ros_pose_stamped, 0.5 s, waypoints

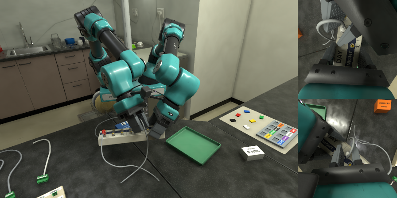R 828 -39 136, 48 33 -81, 72 -67 15, 23. L 814 7 105, 14 -60 -79, -98 4 -21, 60. Camera 1305 -87 492, -87 15 -47, 18 98 -3
right_pose: {position: {x: 0.8278, y: -0.0390, z: 0.1357}, orientation: {x: -0.864, y: -0.400, z: -0.301, w: 0.051}}
right_gripper: {position: 0.0226}
left_pose: {position: {x: 0.8136, y: 0.0065, z: 0.1052}, orientation: {x: 0.632, y: -0.704, z: 0.285, w: 0.155}}
left_gripper: {position: 0.0599}

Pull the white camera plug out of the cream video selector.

right_pose: {position: {x: 0.8280, y: -0.0395, z: 0.1361}, orientation: {x: -0.864, y: -0.400, z: -0.302, w: 0.051}}
right_gripper: {position: 0.0000}
left_pose: {position: {x: 0.8135, y: 0.0067, z: 0.1061}, orientation: {x: 0.634, y: -0.702, z: 0.283, w: 0.157}}
left_gripper: {position: 0.0498}
